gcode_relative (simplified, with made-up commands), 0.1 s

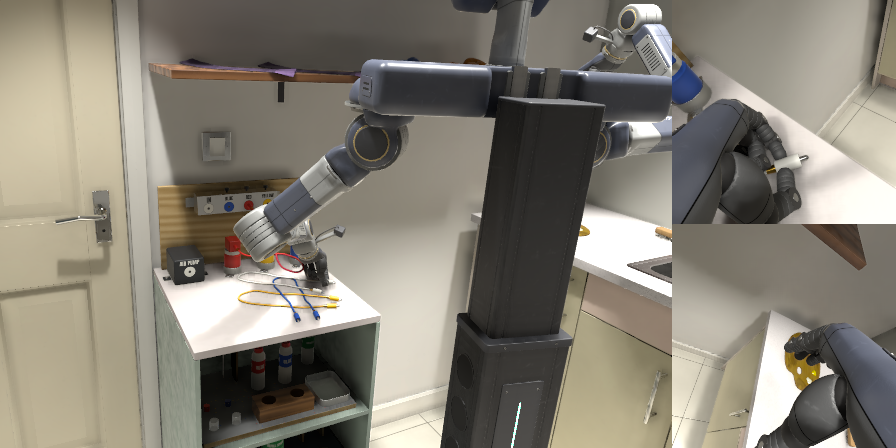R 373 -439 538, 0 0 -100, 100 0 0, 96, tips 15 -12 123, 21 106 124, 4 106 125, -13 107 122, -28 104 102. L 515 184 -2, -12 -31 -94, -97 23 5, 1, tips 18 -35 105, 18 -58 107, 6 -43 73, -10 -40 65, -21 -39 59. Base. Camera -857 519 640, 92 -24 -31, -23 -97 6

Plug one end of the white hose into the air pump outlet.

T2 G91 G1 X0.0 Y0.0 Z0.0 A0.0 B0.0 C0.0 S0.1
T2 M100 (middle) 0.0 0.0 -1.4
T2 M100 (ring) 0.0 0.0 -1.2
